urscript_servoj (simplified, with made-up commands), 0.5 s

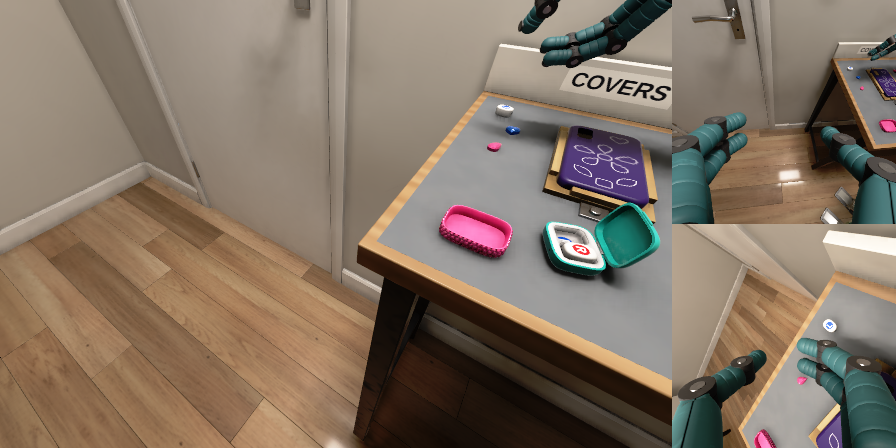R joints 53 79 -47 99 -79 45 -57, 542 -282 114, 45 50 -74, 1 -83 -56, 30, tips 0 -26 145, 12 21 146, -12 21 146. L joints 54 75 -28 114 -90 57 -88, 518 194 249, 53 -56 -64, -73 -69 1, 74, tips 0 46 146, 12 -45 147, -12 -45 147. Torso joints 484. Base. Head -6 45. Camera 189 -8 192, 71 -7 -70, -10 -99 0
right: servoj([0.9206, 1.3822, -0.8284, 1.7349, -1.3748, 0.7898, -1.0022])
right: rq_move(194)
right: set_thumb([0.000, -0.026, 0.145])
right: set_index([0.012, 0.021, 0.146])
right: set_middle([-0.012, 0.021, 0.146])
left: servoj([0.9507, 1.3073, -0.4842, 1.9872, -1.5749, 0.9947, -1.5356])
left: rq_move(104)
left: set_thumb([0.000, 0.046, 0.146])
left: set_index([0.012, -0.045, 0.147])
left: set_middle([-0.012, -0.045, 0.147])
set_torso([0.484])
set_base([0.000, 0.000, 0.0000])
set_head([-0.1008, 0.7806])

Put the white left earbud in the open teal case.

right: servoj([1.2573, 1.0655, -1.0285, 1.2907, -1.5616, 1.2728, -1.4579])
right: rq_move(197)
right: set_thumb([0.000, -0.023, 0.146])
right: set_index([0.012, 0.022, 0.147])
right: set_middle([-0.012, 0.022, 0.147])
left: servoj([0.9496, 1.3073, -0.4835, 1.9869, -1.5736, 0.9939, -1.5372])
left: rq_move(103)
left: set_index([0.012, -0.046, 0.147])
left: set_middle([-0.012, -0.046, 0.147])
set_base([0.000, 0.000, 0.0001])
set_head([-0.0990, 0.7800])
